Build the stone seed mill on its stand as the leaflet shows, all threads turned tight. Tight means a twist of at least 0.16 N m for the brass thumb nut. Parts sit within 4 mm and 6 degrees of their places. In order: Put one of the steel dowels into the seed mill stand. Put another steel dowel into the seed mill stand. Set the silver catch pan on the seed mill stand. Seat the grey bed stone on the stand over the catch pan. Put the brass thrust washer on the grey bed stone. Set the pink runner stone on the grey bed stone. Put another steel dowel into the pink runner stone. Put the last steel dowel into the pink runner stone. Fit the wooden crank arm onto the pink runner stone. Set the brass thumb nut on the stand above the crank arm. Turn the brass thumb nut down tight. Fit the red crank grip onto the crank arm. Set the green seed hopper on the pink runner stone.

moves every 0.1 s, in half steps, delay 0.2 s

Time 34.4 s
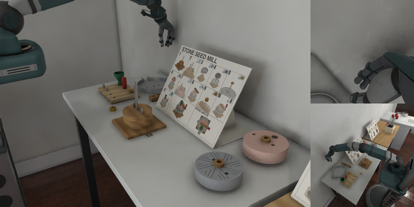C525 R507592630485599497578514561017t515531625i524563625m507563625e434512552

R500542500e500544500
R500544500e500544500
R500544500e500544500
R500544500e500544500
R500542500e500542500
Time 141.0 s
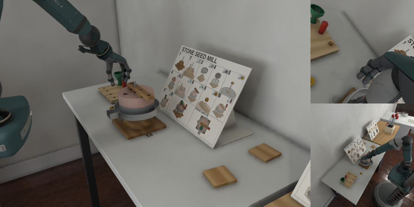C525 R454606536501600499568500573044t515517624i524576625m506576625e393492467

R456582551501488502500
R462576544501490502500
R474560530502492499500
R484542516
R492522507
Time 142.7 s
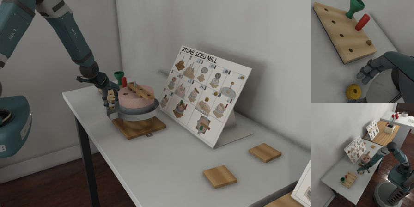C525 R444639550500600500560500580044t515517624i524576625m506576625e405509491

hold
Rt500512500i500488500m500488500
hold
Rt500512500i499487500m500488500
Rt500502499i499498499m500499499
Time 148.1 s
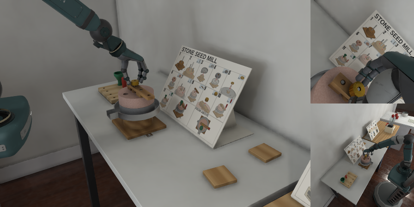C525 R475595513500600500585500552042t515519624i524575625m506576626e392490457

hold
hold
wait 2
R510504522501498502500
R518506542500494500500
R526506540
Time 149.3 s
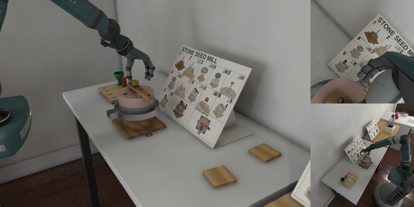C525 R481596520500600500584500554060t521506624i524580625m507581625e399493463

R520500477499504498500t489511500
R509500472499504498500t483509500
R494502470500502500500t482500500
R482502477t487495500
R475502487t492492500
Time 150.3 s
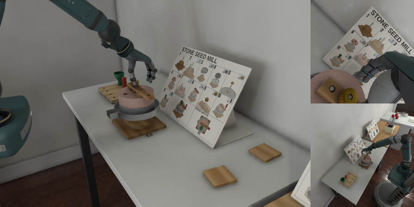C525 R481596514500600500586500551051t505514623i524580625m507581625e396492460

R503500527500496500500t511502501
R515500525t511506501
R523500518t509510500
R528500509502502499500t504513500
R528500497502504499500t500514500
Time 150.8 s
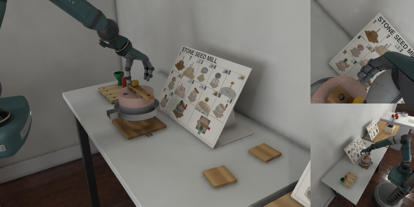C525 R480596520500600500584500555062t517503624i524580625m507581625e398493462

R525502485500506500500t496511500
R520500477500506500500t494508500
R511502471500504500500t488503500
R495502472500502500500t489497500
R484504476t487492500
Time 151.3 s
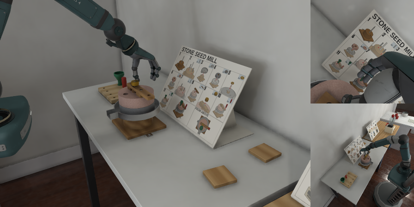C525 R486596518500600501586500550042t525523624i524580625m507581625e401494462

R476504485t490487501
R470504493500498500500t494483501
R472502503500496500500t499483501
R477500512500494500500t504486501
R484500520500494500500t507492501
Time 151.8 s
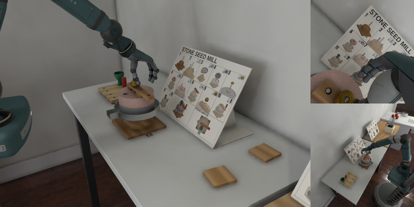C525 R482596514500600500586500550048t506517623i524580625m507581625e397492460

R494500525500496500500t508497501
R504500526500496500500t507501500
R513502521t506504500
R522500514t505508500
R526500508500502500500t502511500
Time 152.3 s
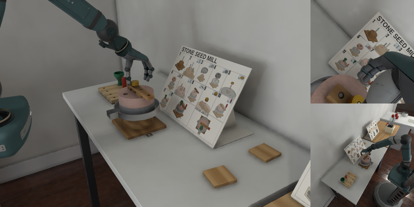C525 R480596519500600500584500554063t514502624i524580625m507581625e398493462

R528500497500504500500t498513500
R527500487500506500500t494515500
R520500477502506499500t493513500
R512500473501504497500t488515501
R504500473499502498500t482515501
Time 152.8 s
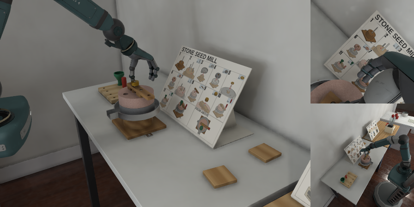C525 R485596519499600500586501551060t532506623i524580625m507581625e401494462

R492502475t476508501
R475504483t478496501
R467504496t482491500
R468504511500494500500t488488500
R475502515500494500500t494487500
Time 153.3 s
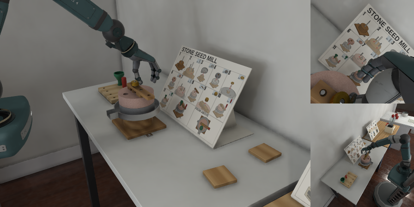C525 R484596513500600501587500549038t512528623i524580625m507581625e398492460

R484502510500496500500t499488500
R491500505t507490501
Rt510493502
R500500500t509497502
Rt510500501
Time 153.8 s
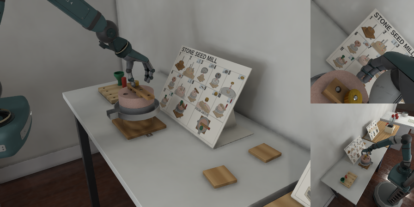C525 R479596515500600500585500552055t503511623i524580625m507581625e396492460

R499500511500498500500t509502501
R499500522500496500500t509504501
R506500525500496500500t506506500
R514500523t504508500
R522500514t502510500
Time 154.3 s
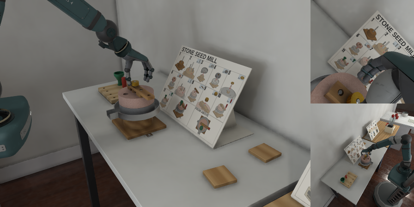C525 R479596518500600500584500554060t516506624i524580625m507581625e397492461

R525500506t499510500
R526500496500502500500t496510500
R525502485500504500500t493509500
R519502475500506500500
R507502470500504500500t489500500
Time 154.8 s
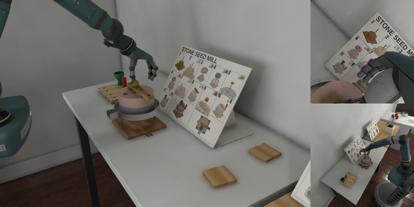C525 R484596520500600500585500553049t526516624i524580625m507581625e401494463

R493504473500502500500t488495500
R484504478500502500500t490491500
R476504485500500500500t493488500
R472502491500498500500t498486500
R471502501500496500500t502486500
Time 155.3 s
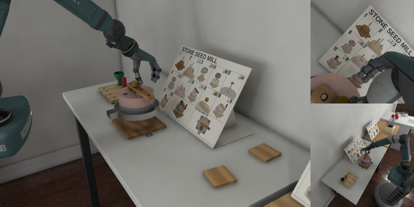C525 R485596514500600501587500549042t510524623i524580625m507581625e399493460

R476502510500496500500t505489501
R486502509t508493501
Rt508498501
Rt506501501
Rt504503501
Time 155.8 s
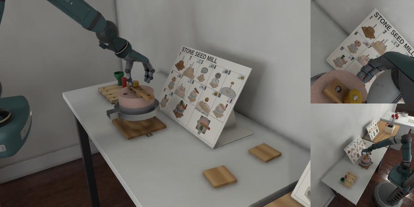C525 R479597515500600500586500552059t512506624i524580625m507581625e396492460

R501500504500498500500t503505500
R498500513t501506500
R499500523500496500500t501507500
R506500525500496500500t500508500
R516500522t500509500
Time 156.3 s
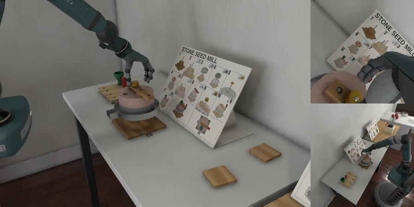C525 R479597517500600501585500553058t517507624i524580625m507581625e397492461

R525500513t499510500
R530500502500502500500t496512499
R528500490500504500500t493512499
R523500482500504500500
R513500483
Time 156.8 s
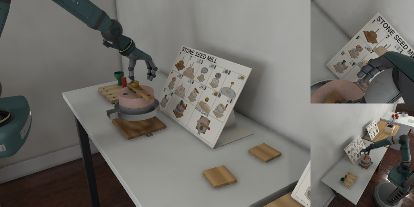C525 R484597520500600500585500553053t526513624i524580625m507581625e400494463

R504500492500500500500t488498500
R497502499t490495500
R496502501t492493500
R497502499t496492500
R498502494t500491501
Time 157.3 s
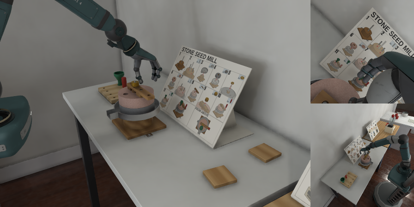C525 R486596518500600500586500551044t511521623i524580625m507581625e401494462

R499502490500502500500t502491501
R498502488t503490501
R496502487t504489501
R493502485500502500500t505488501
R491502486t506487501
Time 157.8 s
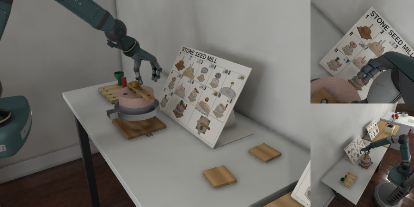C525 R487596517500600500586500550046t509519624i524580625m507581625e401494462

R490500489t508487501
R488500489t509488500
R489500491t510491500
R487502494t511492500
R484500495t512492500
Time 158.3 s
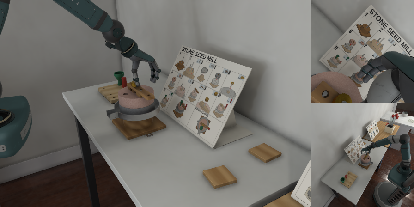C525 R485596514500600500587500550053t510513624i524580625m507581625e399493460

R484500497500500500500t513495500
R490498501t510501500
R492500503500500500500t505504500
R493500504500498500500t501506501
R492500507t500508501
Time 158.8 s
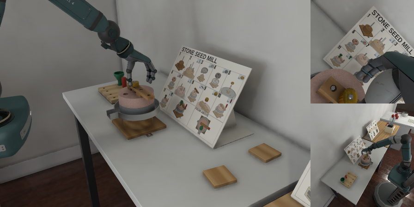C525 R481597514500600500586500551062t521504624i524580625m507581625e397492460

R492500509500498500500t498508500
R494500508500498500500t497508500
R497500509500498500500t496508500
R498498513500498500500t496508500
R501498515500498500500t496508500
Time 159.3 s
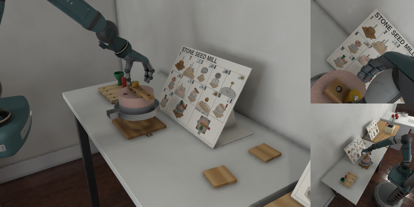C525 R479597516500600500585500552056t519509625i524580625m507581625e396492460

R503500514500498500500t497509499
R506500513t498510499
R508500512t500512499
R511500513t501514499
R513498513t501516499
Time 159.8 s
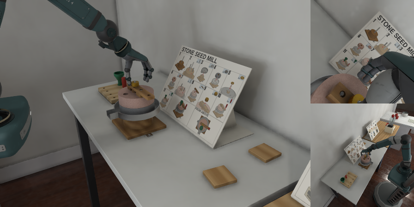C525 R479597518500600500584500554059t514507624i524580625m507581625e397492461

R515498514t502518499
R500502500500500500500t502521499
R497500499t502524499
Rt502523498
Rt501521498
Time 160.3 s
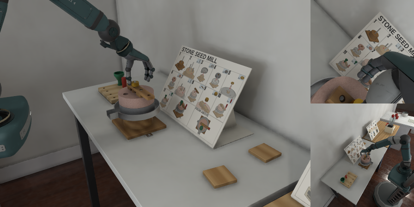C525 R479597519499600500584501554057t515508624i524580625m507581625e397492461

Rt501521498
hold
R503498501501498497500t496512498
R489498506499494496500t493506499
R475498508499490496500t492499500
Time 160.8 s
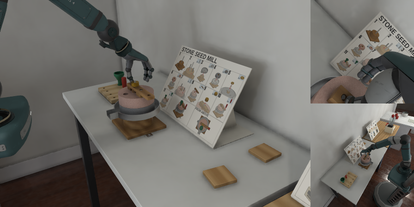C525 R479597520499600500584501554039t521526623i524580625m507581625e397492462

R475498502496486493500t493495500
R482498491492482490500t496491501
R489496487492482488500t497489501
R493496485492482488500t498493501i500497500m500497500
R495498485491482486500t499494501
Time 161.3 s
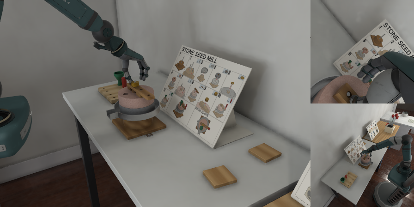C525 R475596519506600496577498563042t514524623i524580625m507581625e393491460

R499498485491484486500t502497501
R501498485490484489500
R504498486490486489500t503500500
R506498487492488490500
R506500492493490492500t501500500
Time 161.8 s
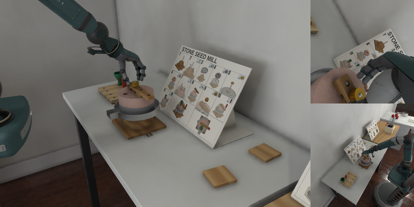C525 R475595515519598490566495575046t514516625i524577625m507578625e391490458

R503500497
hold
hold
R497500499t500507500i500493500m500493500
R497500497t500512500i500488500m500488500
